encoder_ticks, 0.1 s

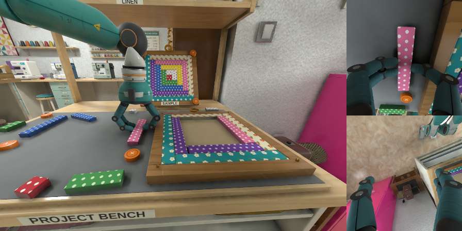R joints 97 126 -43 118 126 -108 -61, 294 -419 334, 0 0 -100, 0 100 0, 126, tips 0 -75 146, 12 74 147, -12 74 147. L joints 99 72 -86 114 -93 75 -5, 455 226 20, -1 4 -100, 35 -94 -5, 23, tips 0 21 128, 12 -19 130, -12 -19 130. Torso joints 409. Base. Head 18 22. Camera 188 28 196, 88 28 -37, 30 -95 0
3147,3477,1559,3392,3485,814,1352,126,0,-75,146,12,74,147,-12,74,147,3177,2863,1066,3344,984,2900,1994,23,0,21,128,12,-19,130,-12,-19,130,409,0,0,2048,2249,2298

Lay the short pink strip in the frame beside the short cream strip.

3147,3477,1559,3392,3485,814,1352,126,0,-75,146,12,74,147,-12,74,147,3177,2863,1066,3343,984,2900,1994,8,0,17,128,12,-16,129,-12,-14,129,409,0,0,2048,2249,2298
